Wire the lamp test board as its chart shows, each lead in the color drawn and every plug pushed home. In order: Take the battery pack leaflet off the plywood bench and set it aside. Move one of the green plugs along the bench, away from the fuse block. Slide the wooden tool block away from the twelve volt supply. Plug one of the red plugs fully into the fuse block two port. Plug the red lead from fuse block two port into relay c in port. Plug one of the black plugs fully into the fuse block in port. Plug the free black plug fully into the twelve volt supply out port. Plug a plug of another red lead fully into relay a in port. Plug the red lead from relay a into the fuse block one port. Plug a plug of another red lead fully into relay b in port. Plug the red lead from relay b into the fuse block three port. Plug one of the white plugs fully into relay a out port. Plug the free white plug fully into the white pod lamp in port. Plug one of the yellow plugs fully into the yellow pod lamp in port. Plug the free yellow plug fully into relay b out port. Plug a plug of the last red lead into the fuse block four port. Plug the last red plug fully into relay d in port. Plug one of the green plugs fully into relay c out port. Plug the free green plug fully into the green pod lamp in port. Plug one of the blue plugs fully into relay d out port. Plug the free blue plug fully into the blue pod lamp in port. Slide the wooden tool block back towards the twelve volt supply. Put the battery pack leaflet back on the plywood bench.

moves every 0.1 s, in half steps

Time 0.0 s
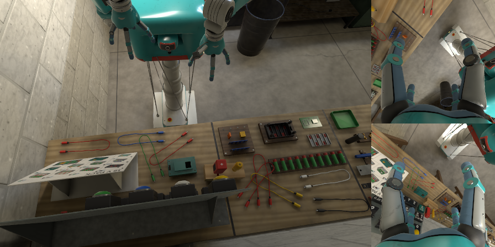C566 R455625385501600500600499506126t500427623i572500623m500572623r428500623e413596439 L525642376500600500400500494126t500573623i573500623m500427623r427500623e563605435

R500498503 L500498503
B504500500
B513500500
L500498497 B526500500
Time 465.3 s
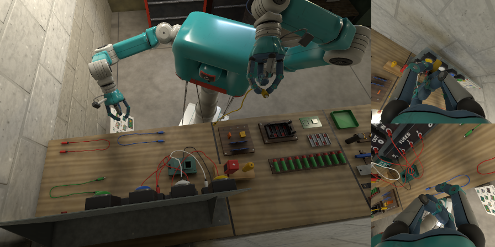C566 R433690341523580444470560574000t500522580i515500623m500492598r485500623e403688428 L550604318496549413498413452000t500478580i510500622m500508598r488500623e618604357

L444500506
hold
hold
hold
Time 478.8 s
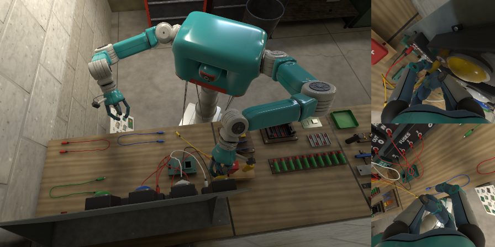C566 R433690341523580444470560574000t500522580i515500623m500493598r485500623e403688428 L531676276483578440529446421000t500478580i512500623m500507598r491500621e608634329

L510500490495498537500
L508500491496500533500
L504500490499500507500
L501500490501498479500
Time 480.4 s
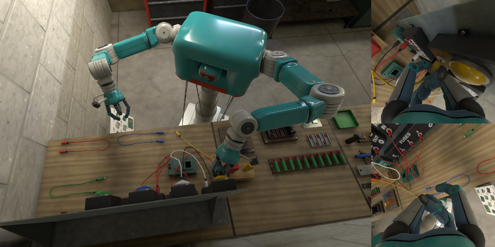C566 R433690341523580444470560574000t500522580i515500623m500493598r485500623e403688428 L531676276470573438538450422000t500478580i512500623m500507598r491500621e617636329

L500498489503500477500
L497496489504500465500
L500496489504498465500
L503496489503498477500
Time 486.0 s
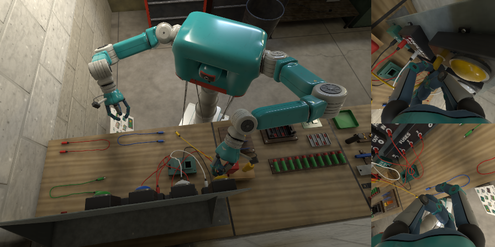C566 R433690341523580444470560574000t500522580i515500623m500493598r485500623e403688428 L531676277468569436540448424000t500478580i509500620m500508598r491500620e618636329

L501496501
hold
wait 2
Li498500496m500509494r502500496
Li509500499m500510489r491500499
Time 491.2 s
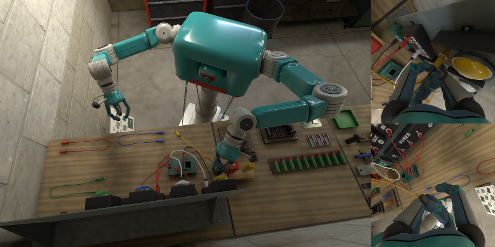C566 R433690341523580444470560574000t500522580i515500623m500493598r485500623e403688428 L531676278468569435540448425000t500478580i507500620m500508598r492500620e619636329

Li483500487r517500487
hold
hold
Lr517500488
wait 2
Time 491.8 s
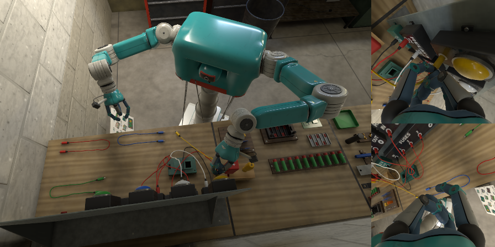C566 R433690341523580444470560574000t500522580i515500623m500493598r485500623e403688428 L531676278468569435540448425000t500478580i507500619m500508598r493500619e618636329

L500498497500500494500
L498498490501500487500
L500498486501500482500
L504498482503500477500
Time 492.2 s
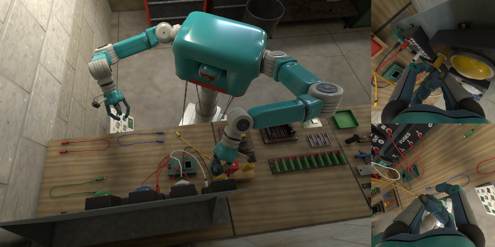C566 R433690341523580444470560574000t500522580i515500623m500492598r485500623e403688428 L530676278474573436534445424000t500478580i507500619m500508598r493500619e615635329

L505498480503500477500
L504498479503498477500
L505500477501498482500
L505500477500498486500
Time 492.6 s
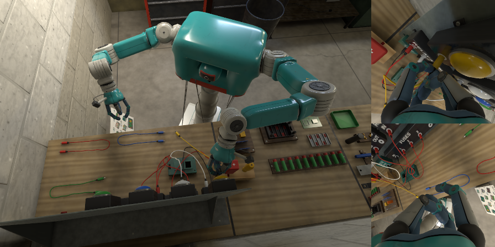C566 R433690342523580444470560574000t500522580i515500623m500493598r485500623e403688428 L530676278485577439526443422000t500478580i508500618m500507598r494500618e608634329

L508500477497498494500
L508498477497498503500
L507498484497498506500
L506498489e503494503
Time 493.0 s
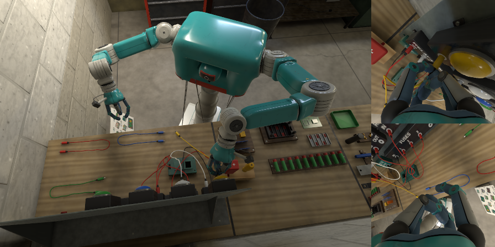C566 R433690341523580444470560574000t500522580i515500623m500493598r485500623e403688428 L530676278485577438526443422000t500478580i508500618m500508598r494500618e608634329

L504498490
hold
hold
hold
Li498500497m500508494r500500499
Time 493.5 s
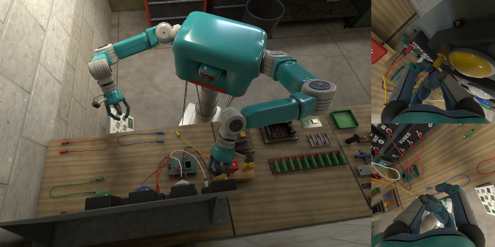C566 R433690341523580444470560574000t500522580i515500623m500493598r485500623e403688428 L530676278485577438526443422000t500478580i508500618m500507598r494500618e608633329

Li509500500m500509489r491500500
Li509500499
Li509500499r491500499
Li511500501r491500502
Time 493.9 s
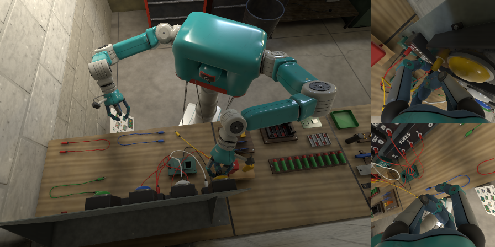C566 R433690341523580444470560574000t500522580i515500623m500493598r485500623e403688428 L531676276485577438527442423000t500478580i516500617m500508598r485500617e608633329

Li503500504r497500504
Li496500502m500509489r502500503
Li492500501r504500502
Li495500502r502500502
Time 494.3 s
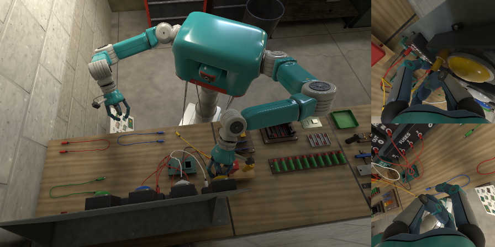C566 R433690341523580444470560574000t500522580i515500623m500492598r485500623e403688428 L531676276485577437527442423000t500478580i515500620m500508598r485500621e608633329

Li499500503r501500502
Li501500503
hold
L501494504
L502484518
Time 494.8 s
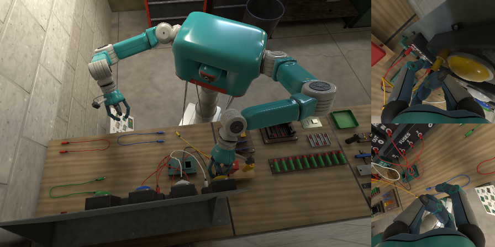C566 R433690341523580444470560574000t500522580i515500623m500493598r485500623e403688428 L531676276485577437527442423000t500478580i515500623m500508598r485500623e608633329

L505472535
L513468555500508497500
L523474568499516493500
L531490572497524492500
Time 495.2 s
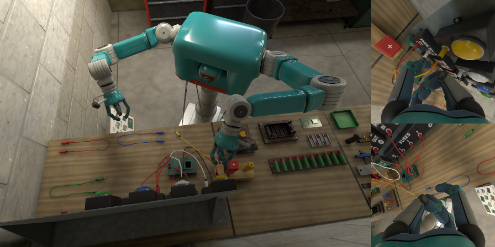C566 R433690341523580444470560574000t500522580i515500623m500492598r485500623e403688428 L534671288482576438519441422000t500478580i515500623m500508598r485500623e614629332

L535504567496530490500
L535510565497534489500
L535510565498534487500e555496518
L535510565497532489500
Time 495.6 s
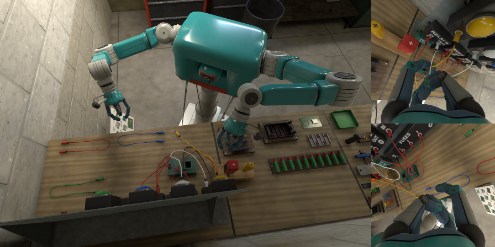C566 R433690341523580444470560574000t500522580i515500623m500493598r485500623e403688428 L541674302474577441494438422000t500478580i515500623m500507598r485500623e626628335

L535510565497534489500
L535510565497534489500
L536512563498532487500
L535512565497532489500
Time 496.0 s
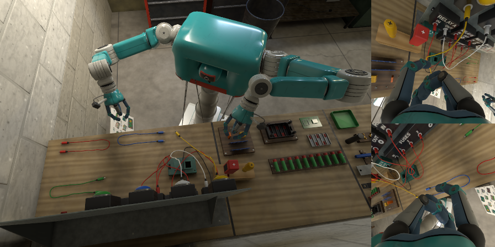C566 R433690341523580444470560574000t500522580i515500623m500493598r485500623e403688428 L549677316467578447470438428000t500478580i515500623m500508598r485500623e637629339

L533510563497532489500
L529508556498530490500e540502525
L526506548498526490500
L517504534499518493500
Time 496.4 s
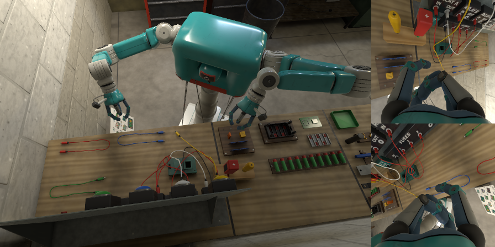C566 R433690341523580444470560574000t500522580i515500623m500493598r485500623e403688428 L554679327462579453451439437000t500478580i515500623m500507598r485500623e646630344

L512502522500510497500
L506500511501504499500
L503500506500502500500
hold
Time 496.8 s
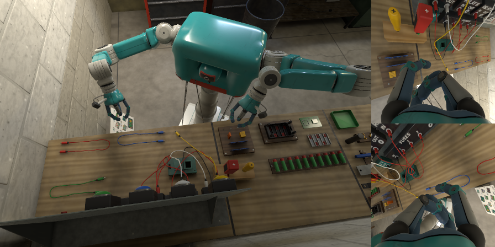C566 R433690341523580444470560574000t500522580i515500623m500493598r485500623e403688428 L555679329461580454449440439000t500478580i515500623m500508598r485500623e648631345

L501498501
hold
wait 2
B498500499
B492500494
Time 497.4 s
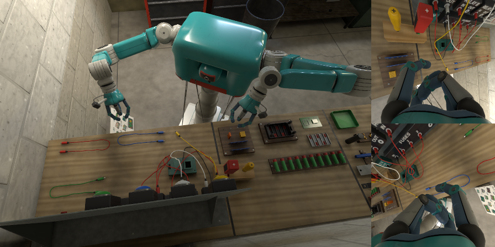C566 R433690341523580444470560574000t500522580i515500623m500493598r485500623e403688428 L556680330461580454449440439000t500478580i515500623m500507598r485500623e648631346

B483500487
B474500479
R503494508 B465500471
L501496504 B457500464
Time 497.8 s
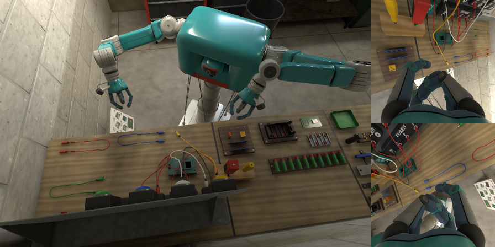C566 R434690359520580443474560576000t500522580i515500623m500493598r485500623e408688444 L556680341458580456446440442000t500478580i515500623m500508598r485500623e649631351

B449500458
R500496506 L501496504 B444500451
B438500444
L500496503 B434499439
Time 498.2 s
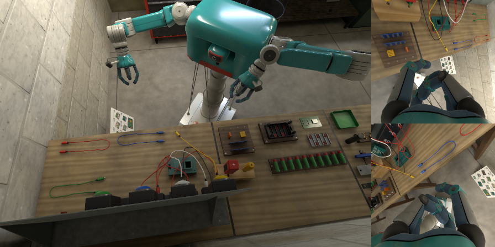C566 R438690393514580441481560578000t500522580i515500623m500492598r485500623e421688479 L558679362454580460440440447000t500478580i515500623m500508598r485500623e651631362

B431500432
L501498501500502500500 B429501425
R500496503 L500498503 B430500424
B430501423
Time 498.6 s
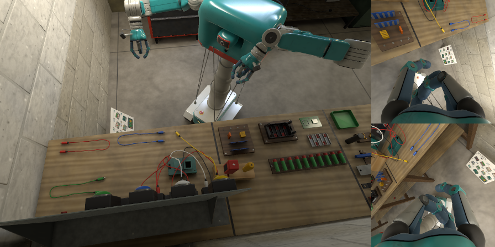C566 R447690434506580440492560579000t500522580i515500623m500493598r485500623e441688521 L561679388449580467433440456000t500478580i515500623m500507598r485500623e654631375

B432501422
B435501426
B441500430
B445500433
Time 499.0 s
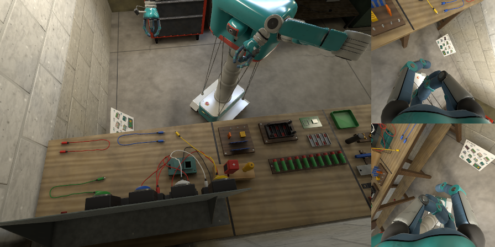C566 R459690472498580440503560580000t500522580i515500623m500493598r485500623e466688560 L566679410445580475428440466000t500478580i515500623m500508598r485500623e656631385

B453499441
B459499445
B468499451
R497500497 B476498457
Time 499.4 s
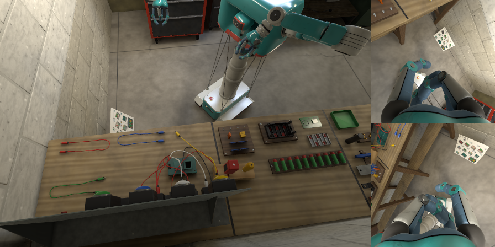C566 R468689491493580440509560579000t500522580i515500623m500492598r485500623e483688581 L569679422443580479426440471000t500478580i515500623m500507598r485500623e658631391

R499500496 L500498497 B486498467
B496497476
B505496479
B513496476
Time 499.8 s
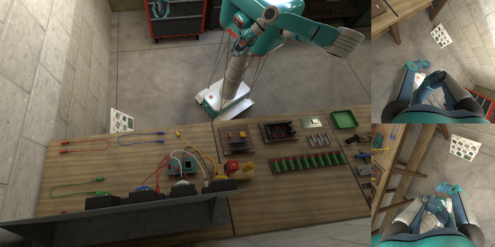C566 R467690503488580441515560578000t500522580i515500623m500493598r485500623e490688592 L563679426442580483424439478000t500478580i515500623m500507598r485500623e649631389

B522495472
B529495469
B536494464
B542493455
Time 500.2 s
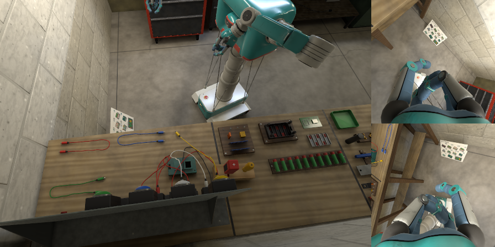C566 R454689520478580444528560575000t500522580i515500623m500492598r485500623e492688602 L536679428440580494421439491000t500478580i515500623m500508598r485500623e619631378

B546492449
R497500503 B547491444
B550490442
L499498501 B550488443
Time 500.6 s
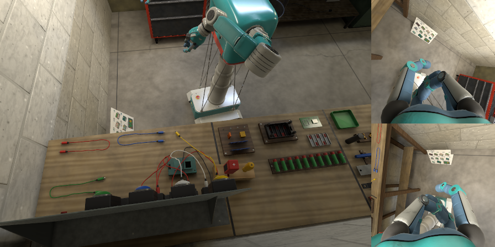C566 R439689543467580450544560567000t500522580i515500623m500493598r485500623e494688615 L498679435440580507421440508000t500478580i515500623m500507598r485500623e570631368

B549486445
B546485448
B543483456
B538481464
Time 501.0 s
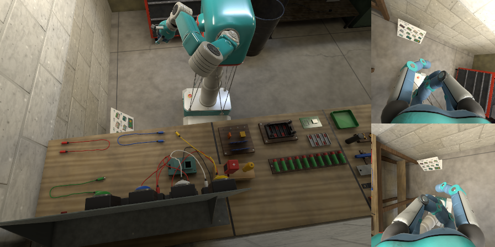C566 R430690567457580458557560556000t500522580i515500623m500493598r485500623e499688626 L465679448443580519424440525000t500478580i515500623m500508598r485500623e520631368

R500498500 B532480473
B526478483
B519477494
R504496499 L507496499499498501500 B511476507
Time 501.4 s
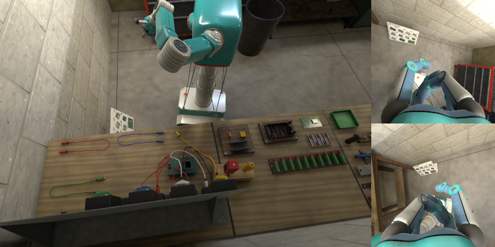C566 R427690578453580462562560550000t500522580i515500623m500492598r485500623e503688631 L450680457445580525427440532000t500478580i515500623m500507598r485500623e493631373

B506475518
R506494494 B505475517
B508477512
B512477520
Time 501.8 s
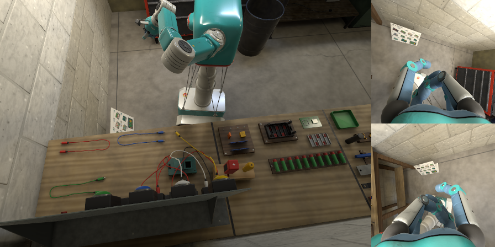C566 R424689574454580461561560552000t500522580i515500623m500493598r485500623e497688630 L452679455444580522426439530000t500478580i515500623m500507598r485500623e495631372

L497500500 B516477532
B520478547
L503498497 B524479562
R500498497 B526480570
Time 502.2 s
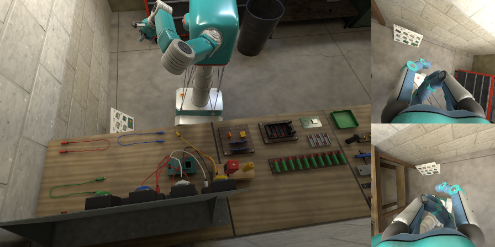C566 R411690567457580458557560556000t500522580i515500623m500492598r485500623e484688628 L447679449442580518424440525000t500478580i515500623m500508598r485500623e495631370

B529482577
L500498497 B532484583
R499498499 B534486589
B536488593
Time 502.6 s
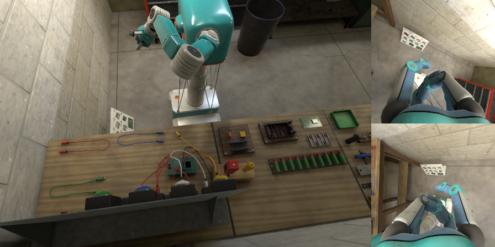C566 R389690546464580452547560564000t500522580i515500623m500493598r485500623e453688618 L443679435440580509421440512000t500478580i515500623m500507598r485500623e504631365

B538491597
R499498499 B539494601
B541497606
R500498497500498500500 B542500606
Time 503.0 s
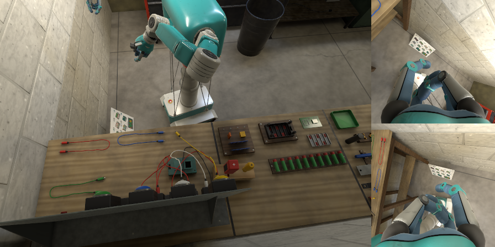C566 R365690510476580445531560573000t500522580i515500623m500493598r485500623e412688596 L444679415440580495421440494000t500478580i515500623m500508598r485500623e517631361

B543503602
B544506597
L501498499 B546509590
B546512583
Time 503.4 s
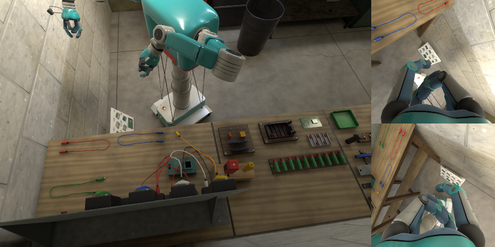C566 R350690459494580440507560579000t500522580i515500623m500493598r485500623e370688556 L453679391444580477426440470000t500478580i515500623m500507598r485500623e539631362

B547514574
B547516563
R500498503 B546518562
B545520562
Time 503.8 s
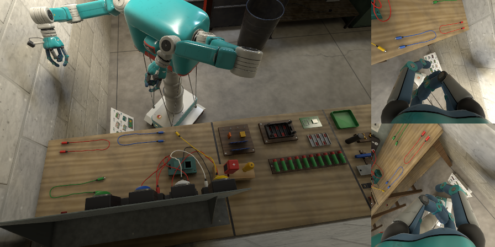C566 R346690410510580441487560579000t500522580i515500623m500493598r485500623e340688508 L463679371452580464436440452000t500478580i515500623m500508598r485500623e555631365

B545522560
B545524559
R501498499500502500500 B544526558
B542527554
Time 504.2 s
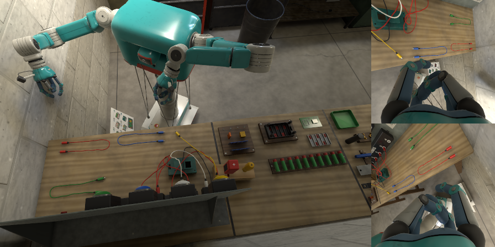C566 R354690366523580444470560574000t500522580i515500623m500492598r485500623e325688459 L476679355461580453449440439000t500478580i515500623m500508598r485500623e567631371

B540529550
B536531546
B534532541
B532534537
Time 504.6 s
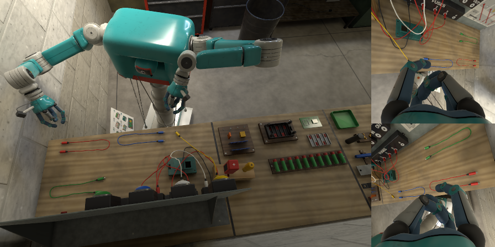C566 R367690330533580450456560566000t500522580i515500623m500493598r485500623e321688414 L489679343471580447461440430000t500478580i515500623m500507598r485500623e576631376

R500498500 B528536532
L500498500 B525537528
B522539521
B519540515
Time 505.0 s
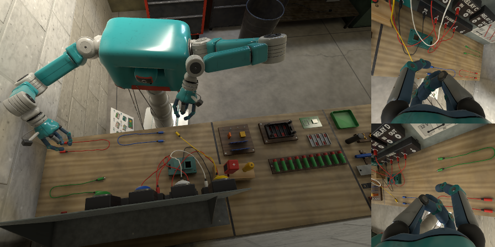C566 R379690308539580454448560560000t500522580i515500623m500493598r485500623e323688381 L499679337478580444471440426000t500478580i515500623m500508598r485500623e581631381

B514541509
B511542504
R497496506 B507543497
L499496504 B503544490
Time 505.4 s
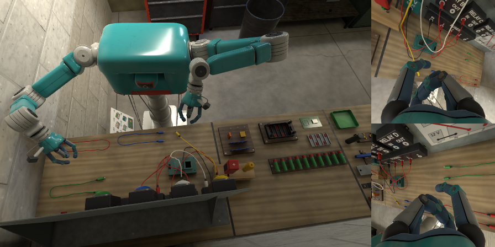C566 R388690295543580458443560556000t500522580i515500623m500492598r485500623e326688364 L505680333483580442476440424000t500478580i515500623m500507598r485500623e584631384

B499545484
hold
R499496504
hold
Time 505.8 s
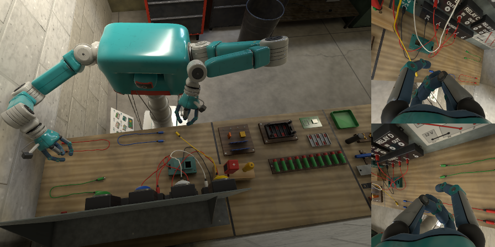C566 R383690298541580456446560558000t500522580i515500623m500493598r485500623e324688369 L502679330480580443473440425000t500478580i515500623m500507598r485500623e582631378

hold
hold
hold
hold
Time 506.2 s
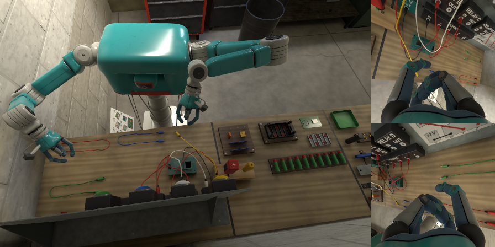C566 R384690297542580456445560558000t500522580i515500623m500492598r485500623e325688367 L503679331481580443474440425000t500478580i515500623m500508598r485500623e583631380

hold
hold
L499504501500508500500 B500500500
L500510503500516500500
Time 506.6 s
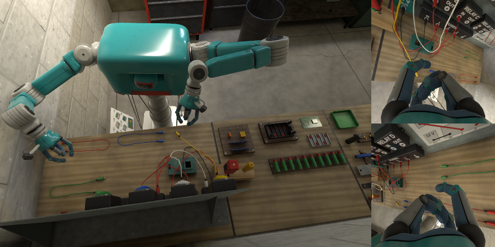C566 R384690297541580456445560558000t500522580i515500623m500493598r485500623e325688367 L502680330479580443472439425000t500478580i515500623m500507598r485500623e583631378

L499522499500526500500
R506498500 L501524507500532500500
R507492507 L504524513499534501500
L499526504499536501500
